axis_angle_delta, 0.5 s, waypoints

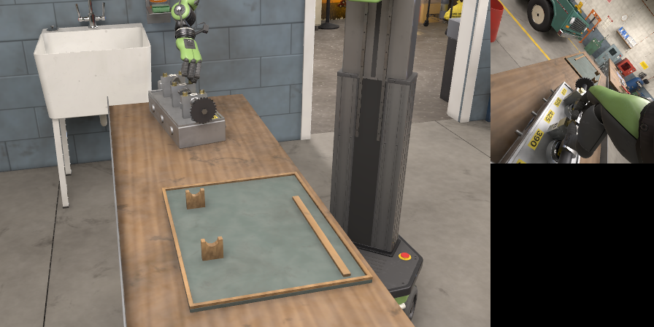R 391 -467 1003, 14 -12 -98, 64 77 0, 1, tips 18 35 105, 19 59 108, 7 43 71, -10 40 63. Base. Camera 1880 534 1562, -79 -43 -43, -47 88 -1

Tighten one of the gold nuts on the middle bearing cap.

position: -0.1 -0.1 0.0; rotation: 0.14 0.31 -0.94 1.5; gripper: 0.0; thumb: 0.2 1.6 -0.9; index: 0.3 -1.9 -1.2; middle: 0.0 0.0 -0.5; ring: 0.0 0.0 -0.5
base: 0.0 0.0 0.0
